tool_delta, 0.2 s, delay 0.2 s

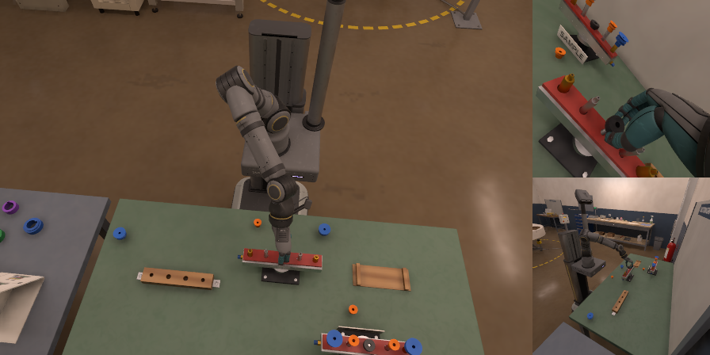R 64 974 371, 0 100 0, -1 0 -100, 22, tips 13 21 104, 17 57 105, 3 55 105. Base. Camera 1109, 1 84 55, 100 -1 0

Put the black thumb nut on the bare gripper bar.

R498499503500500500485t500515496i500489498m500496499 B500500500
